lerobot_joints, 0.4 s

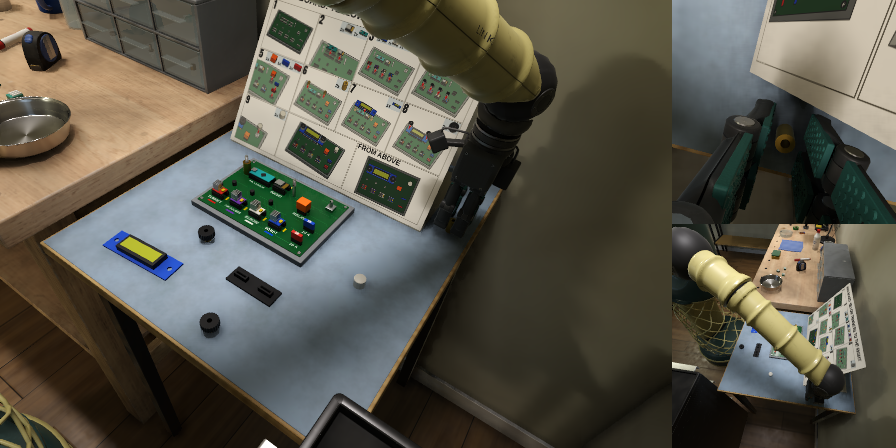R joints 114 9 0 54 -1 -62 65, 978 -339 35, -3 5 -100, 95 31 -1, 25. Torso joints 555. Base. Camera 474 -585 494, 50 52 -70, 77 -63 9
{"j1.pos": 113.9, "j2.pos": 9.1, "j3.pos": 0.4, "j4.pos": 54.1, "j5.pos": -1.4, "j6.pos": -61.5, "j7.pos": 64.8, "grip.pos": 22, "t1.pos": 555.0, "forward.pos": 0.0, "left.pos": 0.0, "turn_left.pos": 0.0}

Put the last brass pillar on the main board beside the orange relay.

{"j1.pos": 113.8, "j2.pos": 9.1, "j3.pos": 0.4, "j4.pos": 54.0, "j5.pos": -1.3, "j6.pos": -61.6, "j7.pos": 64.8, "grip.pos": 0, "t1.pos": 554.9, "forward.pos": 0.0, "left.pos": 0.0, "turn_left.pos": 0.0}
